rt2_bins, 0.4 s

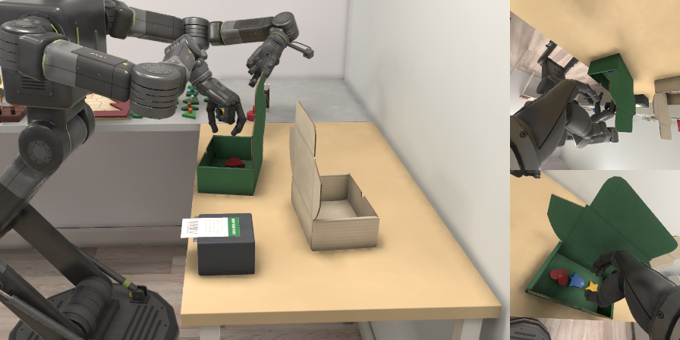R 426 0 930, -2 -1 -100, 100 -10 -1, 37, tips 15 21 125, 24 73 125, 6 73 125, -10 40 66, -21 39 60. L 508 180 1032, 0 -100 0, 56 0 83, 45, tips 15 -17 124, 24 -77 125, 6 -77 125, -10 -40 67, -22 -39 60. Base. Camera 669 -1444 1455, -10 91 -40, 99 12 1

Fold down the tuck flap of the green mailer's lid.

0 124 123 119 129 144 184 156 128 128 128 128 128 128 128 128 128 128 128 128 128 128 128 130 91 124 128 128 128 135 128 128 128 128 128 128 128 128 128 128 128 128 128 128 128 128 128 128
